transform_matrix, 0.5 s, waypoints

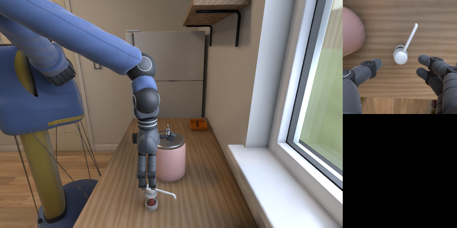R 266 -938 136, -1 0 -100, -54 -84 0, 74, tips 0 -49 177, 15 47 178, -15 48 178. Base. Camera 55 -1435 548, 48 81 -34, 86 -52 -1
matrix: 0.844 -0.537 -0.006 0.266 -0.537 -0.844 0.004 -0.938 -0.007 0.000 -1.000 0.136; gripper: 0.074; thumb: 0.000 -0.049 0.177; index: 0.015 0.047 0.178; middle: -0.015 0.048 0.178
base: 0.000 0.000 0.000

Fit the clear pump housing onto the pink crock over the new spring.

matrix: 0.844 -0.537 -0.007 0.265 -0.537 -0.844 0.004 -0.937 -0.008 0.001 -1.000 0.128; gripper: 0.072; thumb: 0.000 -0.047 0.177; index: 0.015 0.045 0.178; middle: -0.015 0.046 0.178
